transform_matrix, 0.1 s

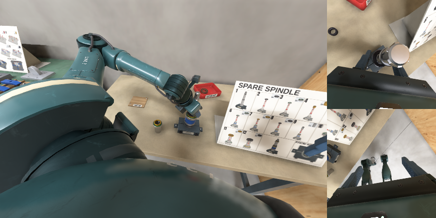R 387 -155 274, 0 0 -100, 0 -100 0, 110. L 421 212 142, 55 -10 -83, -18 -98 -1, 57. Base. Head 46 46. Camera 85 58 507, 48 50 -72, 72 -69 0
right matrix: 1.000 -0.001 0.001 0.387 -0.001 -1.000 0.002 -0.155 0.001 -0.002 -1.000 0.274; gripper: 0.110
left matrix: 0.814 -0.180 0.553 0.421 -0.152 -0.984 -0.097 0.212 0.561 -0.005 -0.828 0.142; gripper: 0.057
base: 0.000 0.000 0.000
head: 0.804 0.803

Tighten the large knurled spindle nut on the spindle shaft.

left matrix: 0.800 0.269 0.537 0.422 0.220 -0.963 0.155 0.212 0.559 -0.006 -0.829 0.141
